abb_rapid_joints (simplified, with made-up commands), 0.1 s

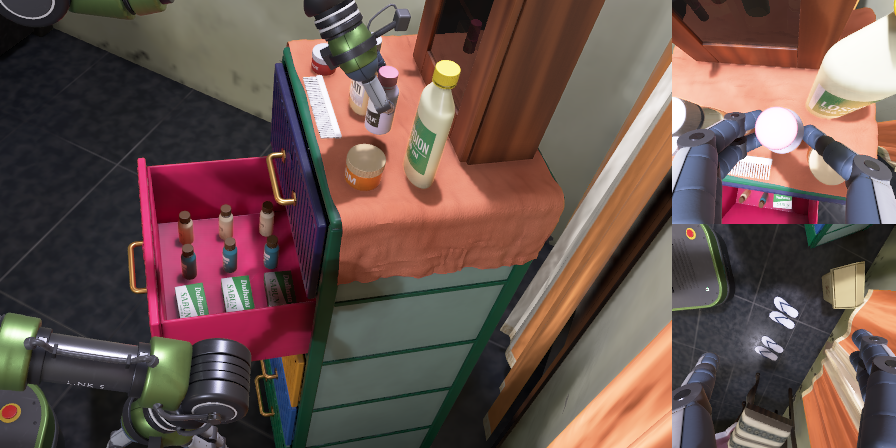R joints 0 39 37 0 -116 0, 601 -221 945, 0 0 -100, 100 0 0, 126, tips 0 -75 146, 12 74 147, -12 74 147. L joints 2 54 51 29 -72 87, 878 224 1219, 49 23 -84, 23 -96 -12, 34, tips 0 25 145, 12 -26 147, -12 -25 146. Torso joints 816. Camera 714 -589 1912, 10 63 -77, 99 -2 11
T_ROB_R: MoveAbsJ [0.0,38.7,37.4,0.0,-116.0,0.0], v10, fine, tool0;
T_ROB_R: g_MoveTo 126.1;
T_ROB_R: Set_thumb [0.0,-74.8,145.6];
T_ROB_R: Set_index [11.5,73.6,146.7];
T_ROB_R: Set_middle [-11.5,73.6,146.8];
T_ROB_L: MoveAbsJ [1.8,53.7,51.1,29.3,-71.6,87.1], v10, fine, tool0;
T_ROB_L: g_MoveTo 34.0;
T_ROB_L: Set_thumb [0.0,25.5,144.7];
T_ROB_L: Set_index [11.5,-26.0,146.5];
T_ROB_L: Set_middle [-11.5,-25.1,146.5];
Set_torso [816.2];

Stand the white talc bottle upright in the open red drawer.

T_ROB_R: MoveAbsJ [0.0,38.7,37.5,0.0,-116.1,0.0], v10, fine, tool0;
T_ROB_L: MoveAbsJ [2.9,48.7,67.0,31.0,-83.7,88.0], v800, fine, tool0;
T_ROB_L: g_MoveTo 19.4;
T_ROB_L: Set_thumb [0.0,13.7,141.4];
T_ROB_L: Set_index [11.5,-15.4,144.2];
T_ROB_L: Set_middle [-11.5,-15.3,144.1];
